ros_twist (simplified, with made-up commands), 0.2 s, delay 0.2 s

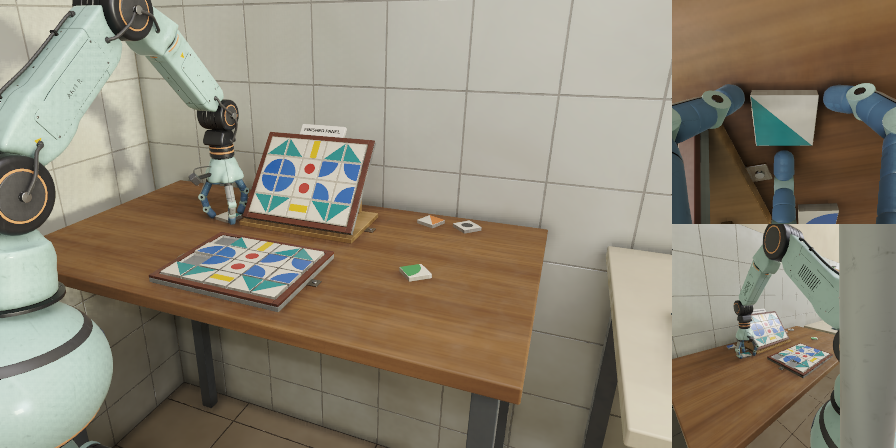R 516 -1 14, 1 0 -100, 68 73 1, 66, tips 0 -41 146, 35 21 146, -35 20 146. Base. Camera -488 -759 471, 85 38 -37, 41 -91 -1

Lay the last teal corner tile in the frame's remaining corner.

twist: {linear: {x: 0.000, y: 0.000, z: 0.000}, angular: {x: 0.00, y: 0.00, z: 0.00}}
gripper: {position: 0.038}
thumb: {thumb_x: 0.000, thumb_y: 0.000, thumb_z: 0.000}
index: {index_x: 0.005, index_y: 0.005, index_z: 0.003}
middle: {middle_x: 0.000, middle_y: 0.000, middle_z: 0.000}
cmd_vel: {linear: {x: 0.000, y: 0.000}, angular: {z: 0.00}}
